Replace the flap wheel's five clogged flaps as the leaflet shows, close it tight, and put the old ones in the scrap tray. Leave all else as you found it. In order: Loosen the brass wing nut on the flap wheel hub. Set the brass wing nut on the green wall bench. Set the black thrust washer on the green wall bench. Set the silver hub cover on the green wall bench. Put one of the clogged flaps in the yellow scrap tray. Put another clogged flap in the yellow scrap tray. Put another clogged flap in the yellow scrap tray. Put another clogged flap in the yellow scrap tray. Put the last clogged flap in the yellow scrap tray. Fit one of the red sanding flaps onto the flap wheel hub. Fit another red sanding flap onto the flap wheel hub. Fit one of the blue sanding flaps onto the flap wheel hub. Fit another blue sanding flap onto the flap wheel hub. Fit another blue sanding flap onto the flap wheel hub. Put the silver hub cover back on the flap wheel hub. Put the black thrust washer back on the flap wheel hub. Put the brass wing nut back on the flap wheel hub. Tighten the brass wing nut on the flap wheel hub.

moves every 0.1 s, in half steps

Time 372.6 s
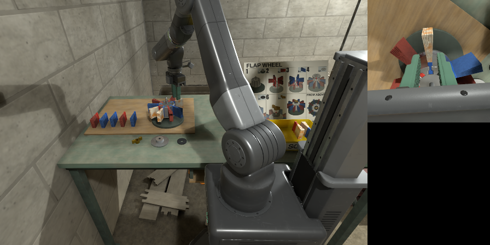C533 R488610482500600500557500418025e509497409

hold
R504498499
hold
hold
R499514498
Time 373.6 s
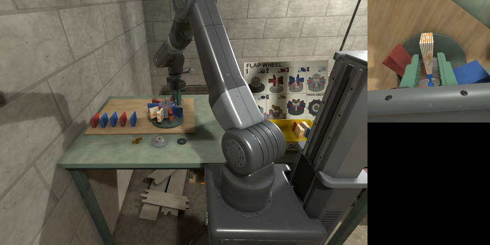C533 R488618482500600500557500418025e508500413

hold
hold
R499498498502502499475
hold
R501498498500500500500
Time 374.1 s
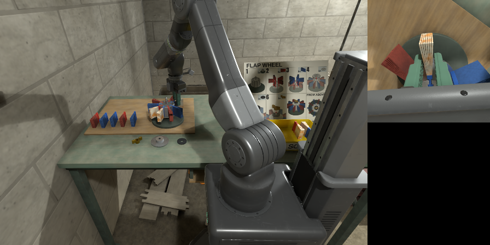C533 R488619482500600500556500417011e507501413

hold
hold
hold
R502486499
R502468499
R501438498
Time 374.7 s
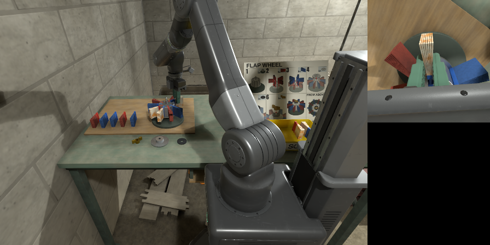C533 R488614482500600500557500418011e508499412

R501416498
R503408497
R511418495
R539444484500496500500
R569474473500494500500
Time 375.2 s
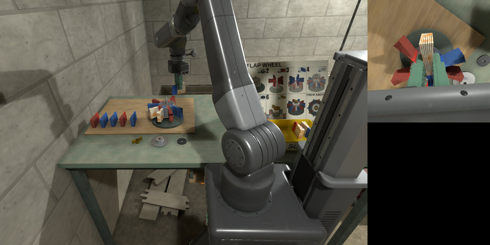C533 R494595480500600500558500419011e514491403

R592498465500490500500
R599510461499486498500
R603514460499484498500
R603516460500482500500
R603516460500480500500
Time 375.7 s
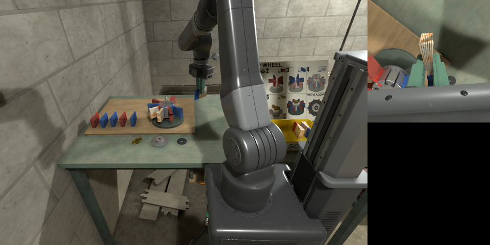C533 R520599470499600500569501428011e526485396

R603516460499478498500
R603516460499476498500
R603516460499476498500
R601516460499474498500
R601516460502474499500
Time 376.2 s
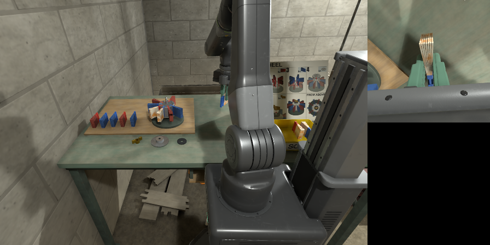C533 R545603461500600500582500443011e537482392

R601516460500474500500
R603516460499474498500
R603516460499472498500
R601514460501472498500
R601516460499474498500
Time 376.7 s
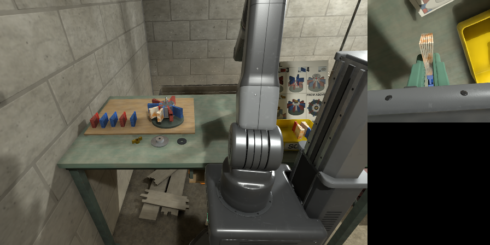C533 R575608450499600501595501468011e548482391

R601516462499476498500
R603516461499476498500
R603516461499476498500
R601516462499478498500
R598514463501482498500
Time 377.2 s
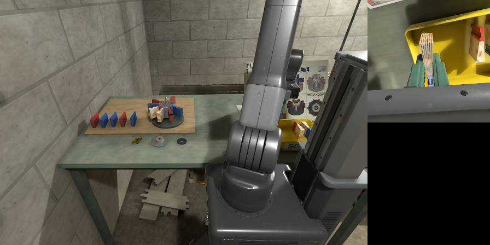C533 R603613439499600500599501488011e561484393

R584512467501484498500
R567510474499486498500
R545508483499488498500
R528504488499492498500
R512500492499496498500
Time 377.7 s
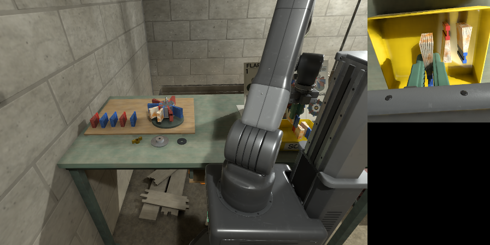C533 R616615434500600500600500498011e570487393

R503498497
hold
hold
R499500498
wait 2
R496498499
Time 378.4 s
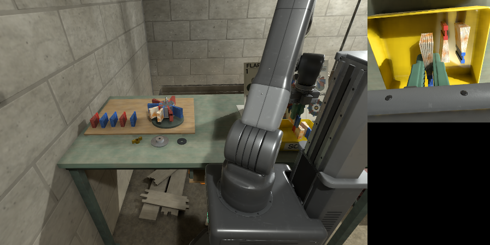C533 R617615434500600500600500499011e570487393

hold
R498500499
hold
hold
R498514499
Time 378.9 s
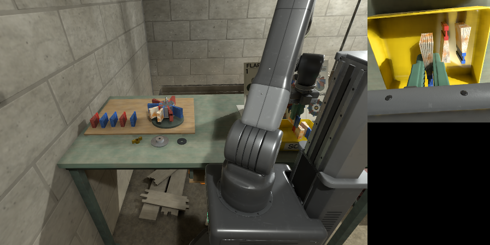C533 R617615434500600500600500499011e570487394

R498532499
R498550499
R498560499
R499552498
R499536498
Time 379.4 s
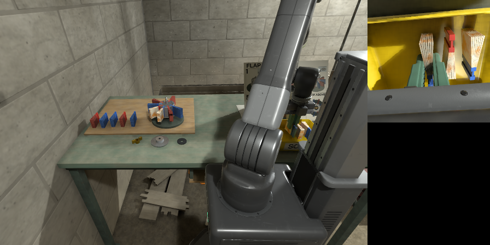C533 R617629434500600500600500499011e575493401

R497520497
R497512497500500500514
hold
hold
hold
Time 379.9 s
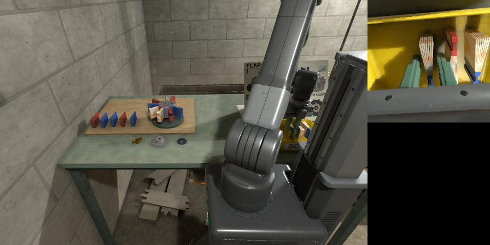C533 R617631434500600500600500499025e577494403

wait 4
R498496499
hold
R498498499
hold
hold
R498486499
R498468499
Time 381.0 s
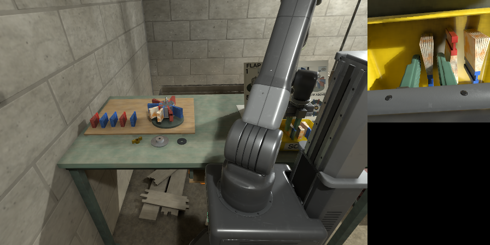C533 R617630434500600500600500499025e576494403

R498440499
R494422500
R475426501
R450442506
R420466513500502500500
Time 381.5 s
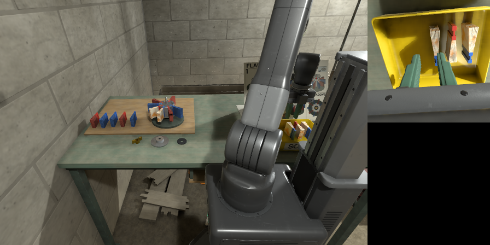C533 R612613435500600500600500499025e567485392

R398486515500504500500
R388496516500506500500
R388496516501506502500
R388496516501506502500
R388498516501506502500
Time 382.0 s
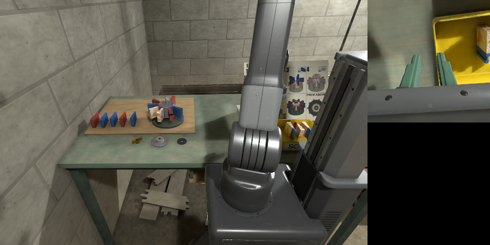C533 R584611440500600500600500494025e552481389

R386498517501508502500
R387498519501508502500
R387498519500508500500
R387498519500508500500
R386498517502510501500
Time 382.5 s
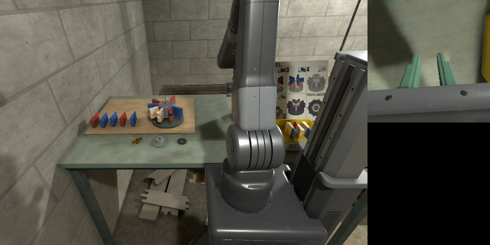C533 R554611445501600499599499487025e540480388

R388498516502510501500
R389498518501508502500
R387498520501508502500
R387498519501508502500
R388498516501508502500
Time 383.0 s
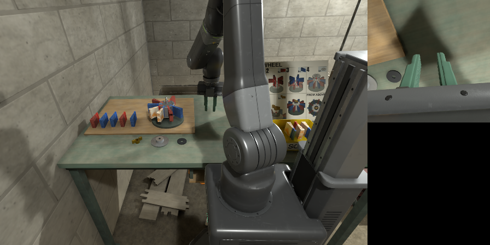C533 R524610449501600500598499479025e528482389

R389498518501508502500
R387498519501508502500
R387498519501508502500
R389498518501508502500
R389498520501508502500
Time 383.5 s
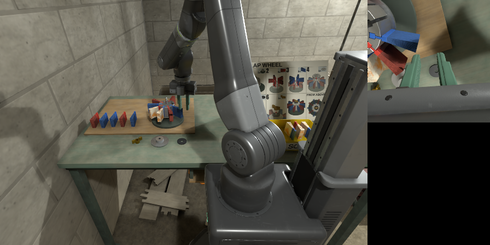C533 R494610454501600500596499472025e515486392

R393498519501506502500
R408498514501504502500
R426498509499504502500
R448498507
R468498505500502500500
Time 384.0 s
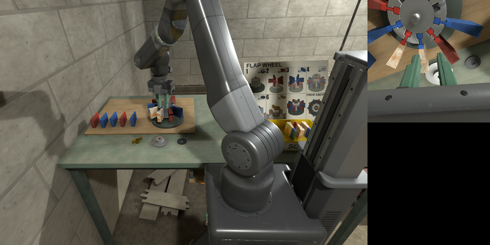C533 R472610458500600500595500468025e504491395

R486498502
R496498499
R499498498
hold
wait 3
R503500497
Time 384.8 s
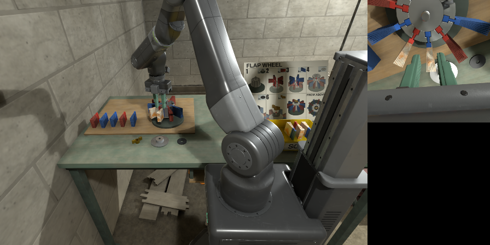C533 R470610458500600500594500467025e502492395

R506500498
R504498499
hold
hold
R501514498
R501528498
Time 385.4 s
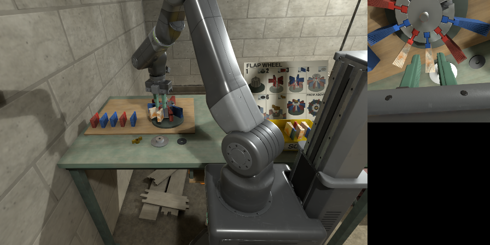C533 R470611458500600500594500467025e502492396

R501536498
R501532498
R501524498
R501514498
R500504500
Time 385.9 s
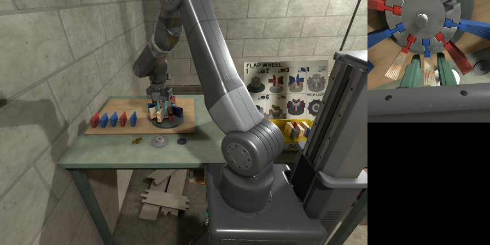C533 R470619458501600500594499467025e499495399

R500500500
hold
R501498498501500502475
hold
hold
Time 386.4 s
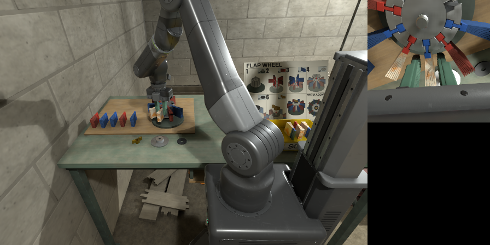C533 R470619458500600500594500467025e500495399

hold
hold
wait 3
R501484498
R501466498
R501438498
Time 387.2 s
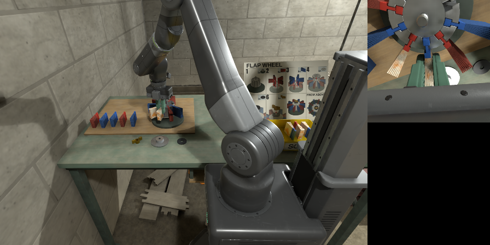C533 R470615458500600500594500467011e501493397

R501418498
R505408496
R513418496
R543446491
R577476486499498498500
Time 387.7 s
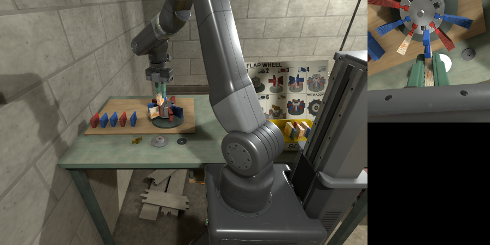C533 R474596458500600500594500467011e510486389

R601500481
R608512479500496500500
R610516478500494500500
R611514480499494498500
R611516480499494498500
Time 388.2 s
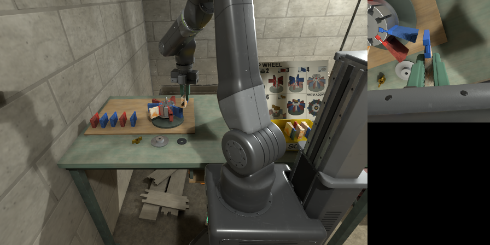C533 R499598453499600500596501471011e522481384

R610516478501492498500
R610516478502492499500
R610516478500492500500
R609516481499490498500
R609516481501490498500
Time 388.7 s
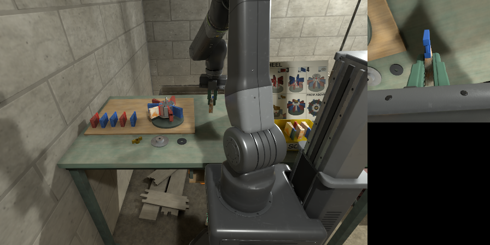C533 R531603448499600500598501479011e533479382

R610516478499490498500
R610516478499490498500
R609516481499490498500
R609516481501492498500
R610516478501492498500
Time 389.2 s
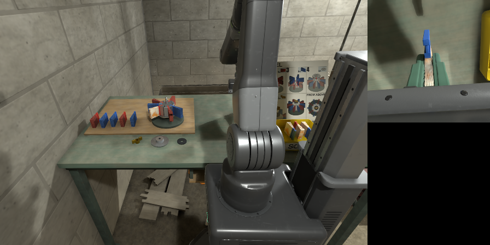C533 R561607443499600500599501487011e543479384

R610516478499492498500
R609516481499492498500
R609516481499492498500
R609516481499492498500
R607516481499492498500
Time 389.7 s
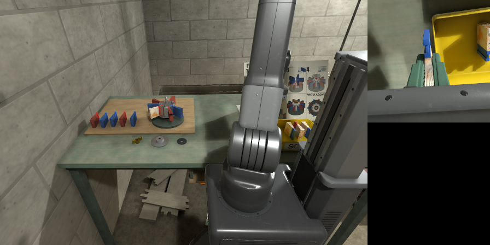C533 R590612437499600500600501495011e556482389

R593514483499494498500
R575510486501496498500
R550506492501496498500
R529504494499496498500
R515502496
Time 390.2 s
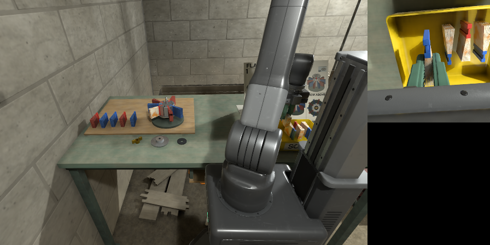C533 R608615434500600500600500499011e565485392

R506500498
hold
hold
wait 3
R496498499
hold
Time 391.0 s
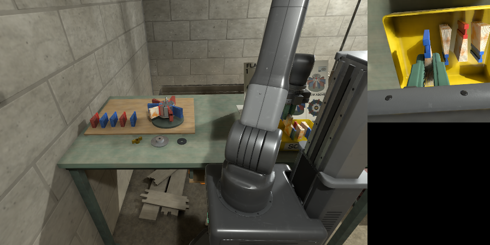C533 R608615434500600500600500499011e566485392

hold
R497500497
hold
R498508499
R498522499
R498540499
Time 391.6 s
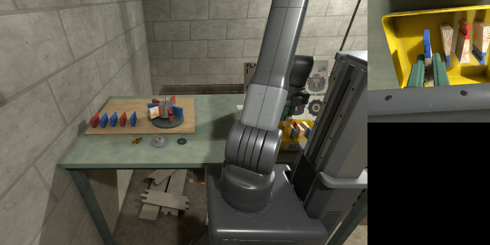C533 R608617434500600500600500499011e567486394

R498556499
R498558499
R499546498
R499528498
R498516499
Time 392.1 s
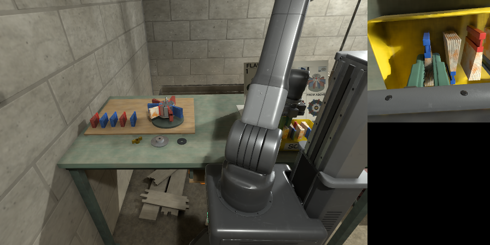C533 R608630434500600500600500499011e571492403

R498508499500500500514
hold
hold
hold
hold
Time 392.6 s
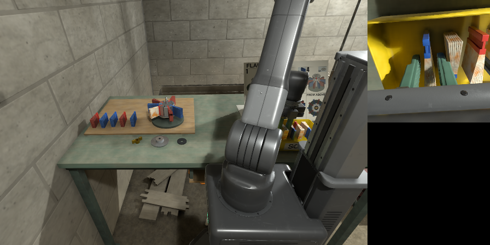C533 R608631434500600500600500499025e572493404

hold
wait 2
R498484499
R498468499
R497442497
R495424497
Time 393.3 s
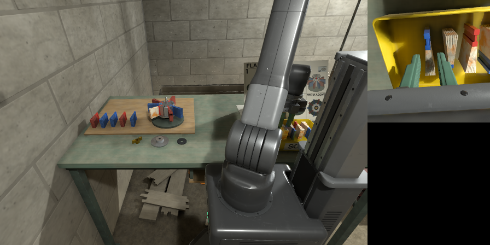C533 R608623434500600500600500499025e569489399

R476424503500502500500
R450442508500506500500
R421466515500510500500
R399486519500512500500
R390494522500514500500
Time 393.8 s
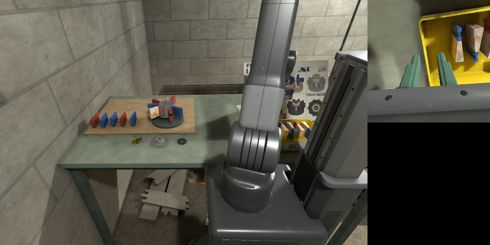C533 R590612438500600500600500492025e557482390

R387498520500516500500
R387498520501518502500
R388498522501520502500
R388498522501522502500
R387498520501522502500
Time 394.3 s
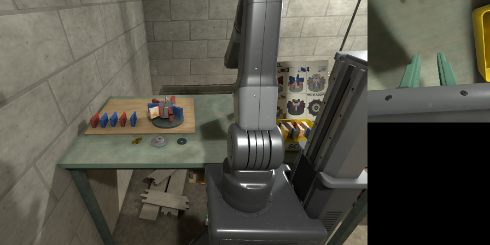C533 R560611444501600500597499474025e544481389

R387498520501524502500
R388498522501524502500
R388498522501524502500
R388498522501526502500
R388498522501526502500
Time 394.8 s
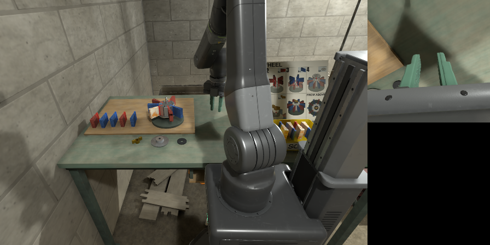C533 R531611450500600500588499453025e532482389

R388498522501526502500
R388498522501526502500
R388498522500524500500
R388498524501524502500
R388498522501524502500
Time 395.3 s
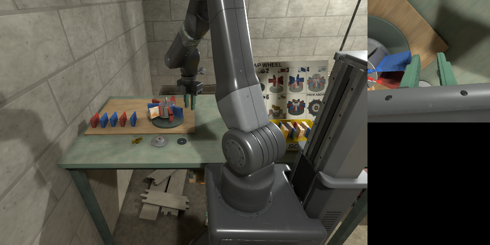C533 R501610456500600500575500434025e519485393

R390498522501522502500
R390498522501520502500
R390498522501518502500
R394498521501516502500
R409498518500516500500
